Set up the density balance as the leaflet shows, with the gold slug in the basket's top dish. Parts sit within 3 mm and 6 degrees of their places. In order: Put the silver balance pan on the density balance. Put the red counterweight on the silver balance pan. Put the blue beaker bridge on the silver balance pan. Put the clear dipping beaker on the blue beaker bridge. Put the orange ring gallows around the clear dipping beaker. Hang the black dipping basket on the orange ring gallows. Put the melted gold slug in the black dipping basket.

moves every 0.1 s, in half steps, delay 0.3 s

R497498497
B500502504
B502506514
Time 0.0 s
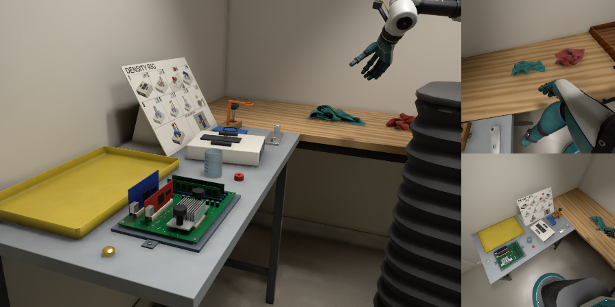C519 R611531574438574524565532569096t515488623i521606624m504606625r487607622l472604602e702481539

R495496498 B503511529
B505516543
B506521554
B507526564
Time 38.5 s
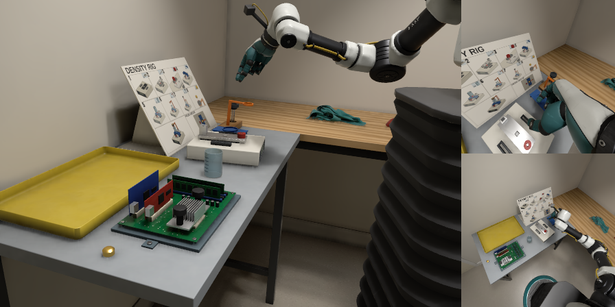C519 R507535543454588488491508599025t515519625i515575625m506543574r490540566l479539560e607520516

hold
hold
hold
hold
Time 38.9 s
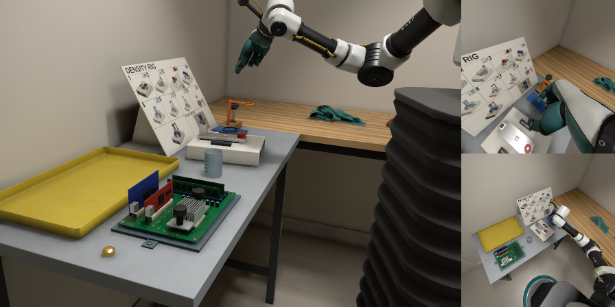C519 R506532544456589491495508600025t515519625i515575625m506543574r490540566l479539560e602522514

R500496496
hold
hold
hold
R501500497
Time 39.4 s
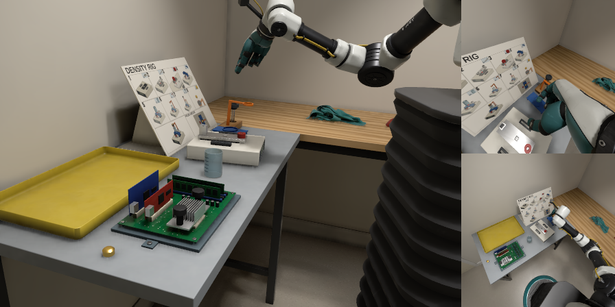C519 R506532544456589491495508600025t515519625i515575625m506543574r490540566l479539560e602522514

R501508497e502508504
R501522497e502522504
R501536497e501534506
R499544498e503540507
R499552498500500500500e505544506
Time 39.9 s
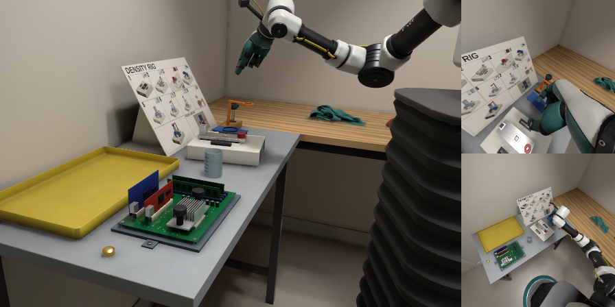C519 R506535544456589491495508600025t515519625i515575625m506543574r490540566l479539560e603524514

R501552497e505542506
R501544497e504538509
R501538497500500500500e503534512
R501538497e503534512
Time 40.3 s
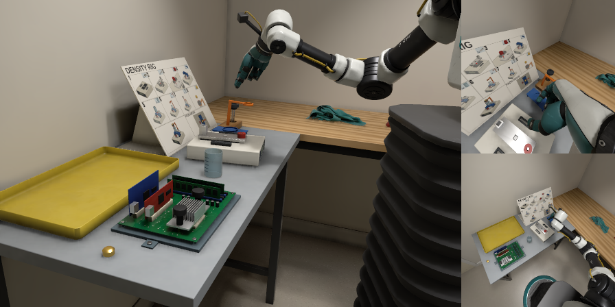C519 R506547544456589491495508600025t515519625i515575625m506543574r490540566l479539560e603534515

R499540498e506532513
R499540498e507530515
R501540497e507528516
R501540497e507526516
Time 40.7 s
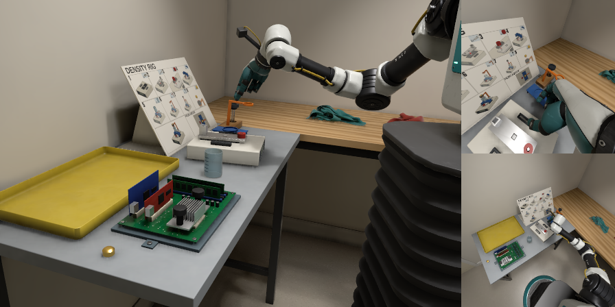C519 R506556544456589491495508600025t515519625i515575625m506543574r490540566l479539560e604541516

R502536499e507522516
R501534497e508520518
R501534497e509516520
R501536497e510512522
